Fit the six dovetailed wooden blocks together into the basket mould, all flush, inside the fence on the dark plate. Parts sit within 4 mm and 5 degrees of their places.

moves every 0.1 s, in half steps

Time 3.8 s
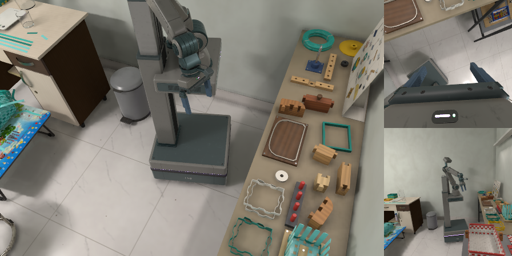C552 R491713444515596476437491423110e443629532

hold
Re508496503
Re521488506
hold
hold
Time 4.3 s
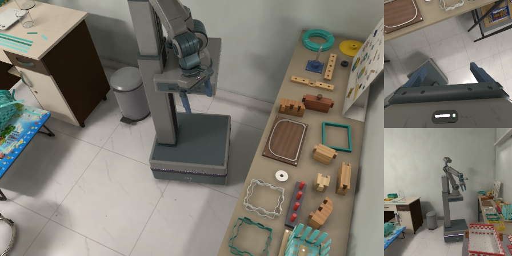C552 R491713444515596476437491423110e445627533

hold
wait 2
B500500498
B500500492
B500500483
B500500473
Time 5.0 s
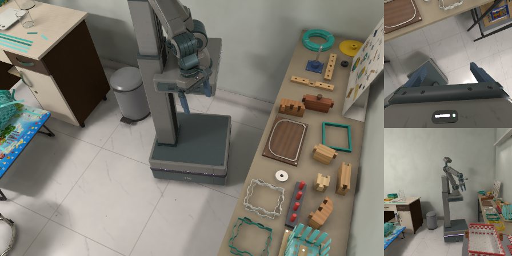C552 R489713444515596476436491424110e445628533

B500500464
R498500500 B500500456
B500500449
B500500442
B500500435
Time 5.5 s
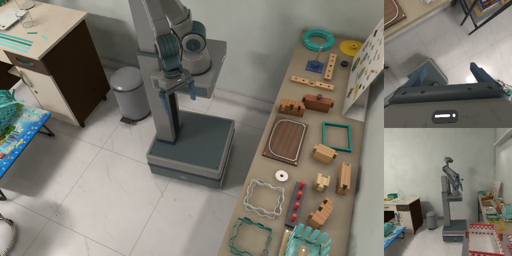C552 R472713442511596474424491435110e443628538

B500500429
B500500424
R498500500 B500500420
B500500416
B500500413
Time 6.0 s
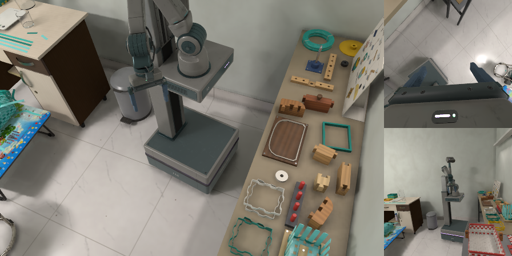C552 R443714446504596472410491458110e440628545

B500500411
B500500410
B500500410
B500500411
B500500414
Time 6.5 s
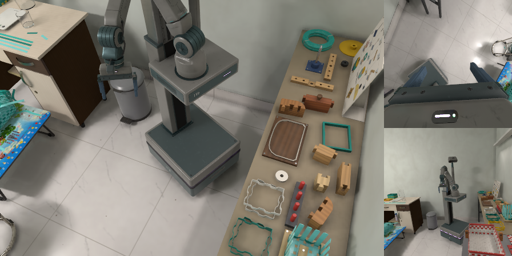C552 R412714459495596472401491487110e440628555

B500500418
B500500422
B500500426
B500500432
B500500439
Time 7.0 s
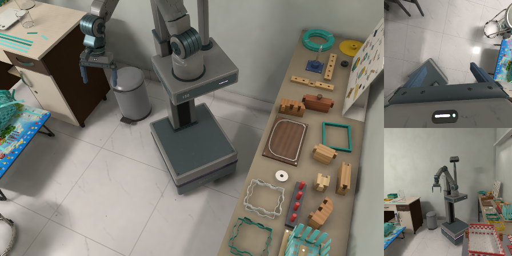C552 R390714478488596474401491514110e443628563

B500500446
R502500498 B500500454
B500500462
B500500471
B500500479
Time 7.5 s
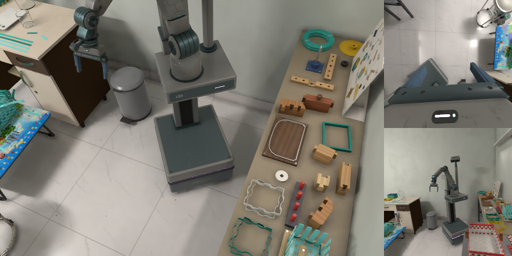C552 R380714492484596477405491530110e445628567

B500500488
B503500496
B513500500
R502500498 B528500501
R501500494 B544500501
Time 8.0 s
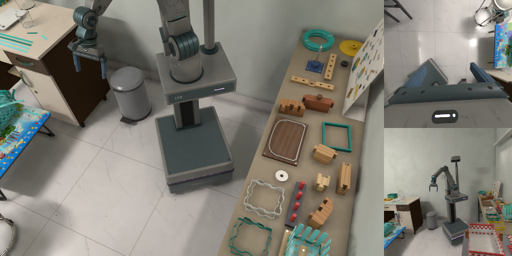C552 R380713489483596477406491532110e447628563

B555500501
B560500501
B560500501
B554500501
B544500501
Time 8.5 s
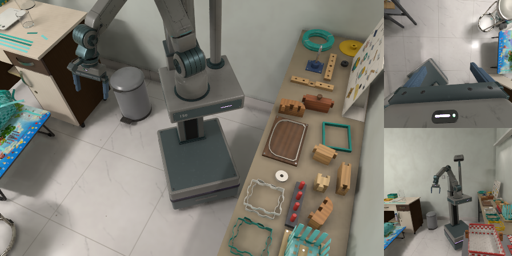C552 R387714460483596477405491531110e453628534

B530500500
B515500500
hold
hold
hold
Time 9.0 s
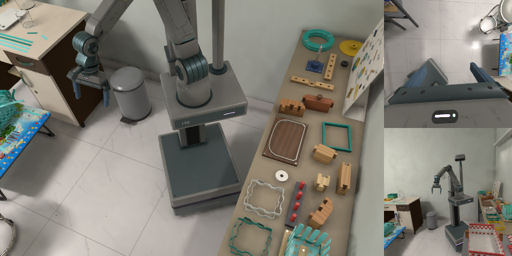C552 R388713453483596477405491531110e455628526

hold
hold
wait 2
R503496496
R507492489504502502500
R512486482506502503500e508490481
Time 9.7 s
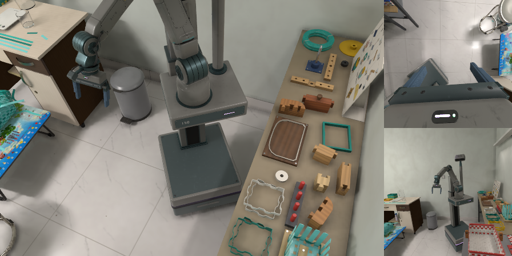C552 R389713452483596478406491532110e455627525

R519480474511504505500e509488475
R526474467513506505500e512486468
R533470458515508506500e519482455
R542466449517508510500e524480449
R550462444518510514500e531480442
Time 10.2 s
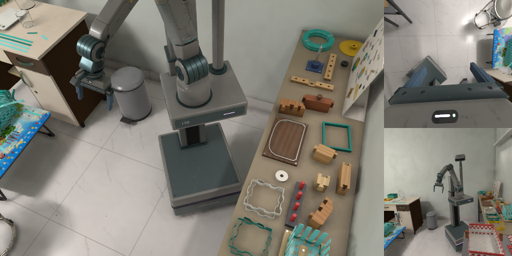C552 R395707444478597489408483535110e459623516

R559458439520512518500e537480435
R571458433521514522500e542480429
R580458428519514528500e549482424
R592460425516516534500e557486421
R604464423515516539500
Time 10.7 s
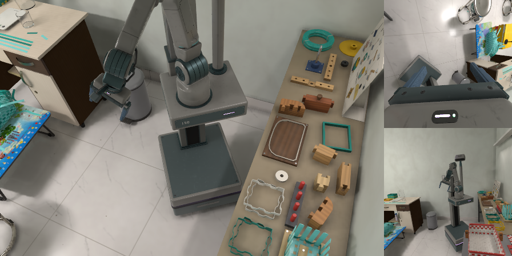C552 R414696425457589510420456540110e471618498

R616468424509516545500
R628472424504514550500
R643478429498512555500
R653486431491508557500e593516418
R666496438483502558500e596524424
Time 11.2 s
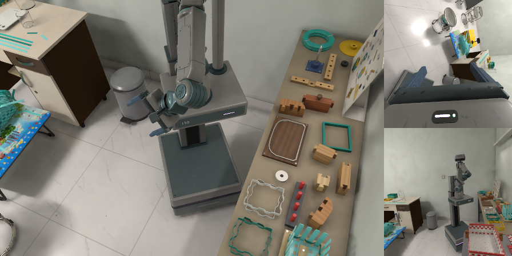C552 R444690409427566520448428546110e491620477

R677506445475494557500e598534430
R693520449466484554500e605542435
R702536452459474545500e602548442
R698550456459464531500e593550449
R692564459463456512500e577550457
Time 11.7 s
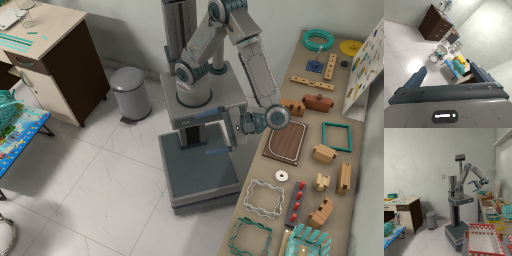C552 R491694395404528497476426562110e516630461

R687574464471452497500e562548462
R682580472478450484500e550544466
R675582483485452476500e541540469
R673580496490454469500e535538470
R668576508494458464500e531536472
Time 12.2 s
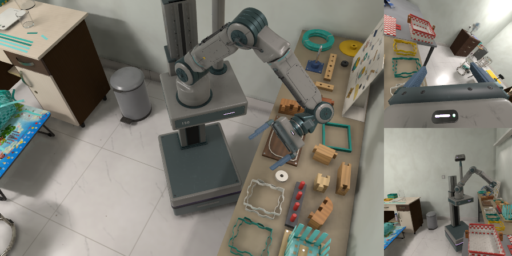C552 R543716388420532450441445559110e530642452

R659568519497462462500e525534475
R650560528499466460500e521534475
R639552536501472460500e517532476
R628542539503476461500e516530478
R616534541506480463500e514526480
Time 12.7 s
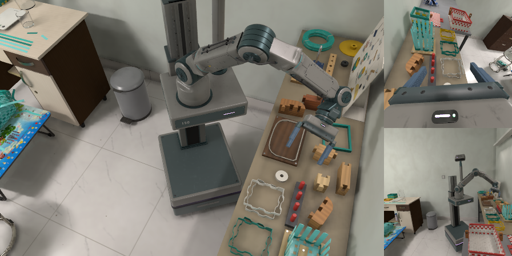C552 R580731397450553431413470540110e536651446

R603526540508484465500e510524483
R589518540508488467500e508520485
R575512535507490471500e506518485
R562506531505492475500e505516487
R549504524506494479500e503514490
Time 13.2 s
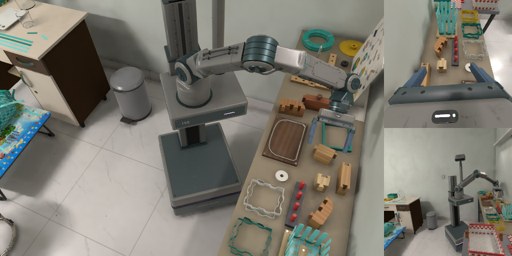C552 R602735406473567431405493530110e539657442

R539502520504496485500e503510494
R526500513503498490500e502506496
R515500508501498494500e502504498
hold
hold
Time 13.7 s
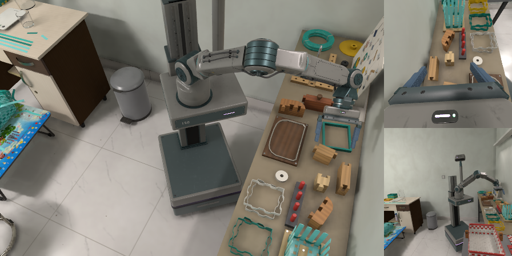C552 R609735410480570432404500528110e540659441

R502504498500500500463
R513520490
R526538483
R534548480
R532548480
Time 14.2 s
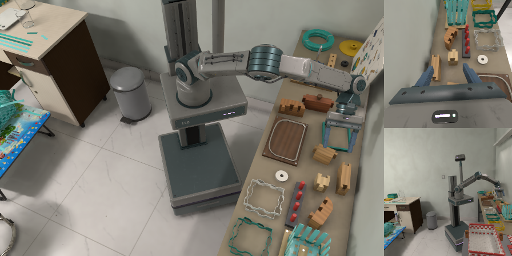C552 R613742407480571432404500528073e544664440

R528540483500498500500
R524534485
R519526488
R513520492
R505510495
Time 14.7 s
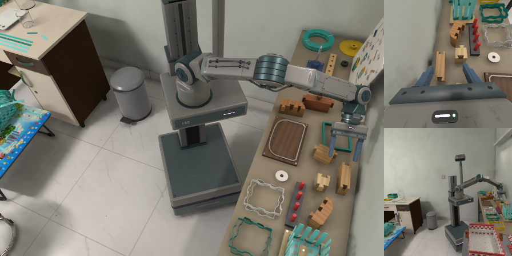C552 R619750403481571432404500527073e550673439

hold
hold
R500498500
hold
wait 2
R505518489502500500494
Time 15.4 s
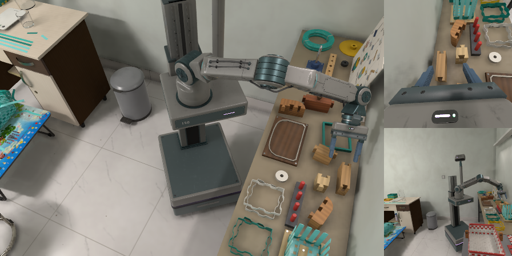C552 R619751403481571432404500527073e550673439

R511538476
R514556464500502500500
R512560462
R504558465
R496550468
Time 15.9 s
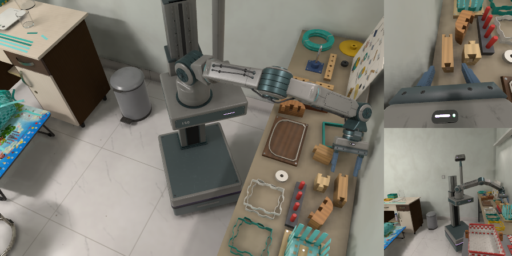C552 R621763395480571432404500528067e553684437

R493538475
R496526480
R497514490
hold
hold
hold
